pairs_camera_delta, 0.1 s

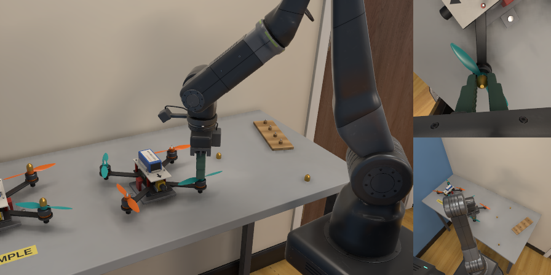R -14 83 1060, -3 89 45, 3 -45 89, 14. Camera 624, 3 -89 -45

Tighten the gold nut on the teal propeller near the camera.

position x=+0 y=-1 z=+0 rotation rx=+0.0 ry=-0.1 rz=-0.1 grip=+15
